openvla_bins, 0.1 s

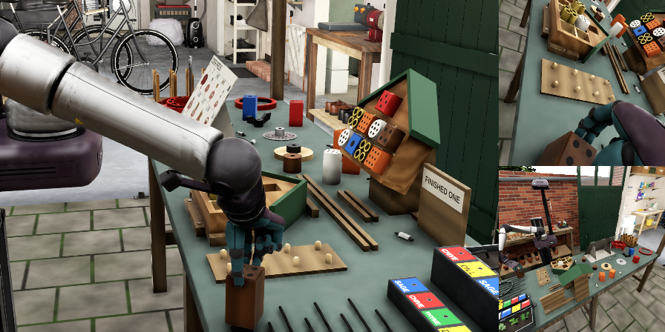R -6 163 988, -2 95 31, 30 -29 91, 43, tips 15 16 124, 24 75 125, 7 74 125, -10 40 61, -21 39 55. Base. Camera 561, 2 -95 -31

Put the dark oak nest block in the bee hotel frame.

129 111 130 128 124 127 76 128 128 128 128 128 128 128 128 128 128 128 128 128 128 127 128 128 128
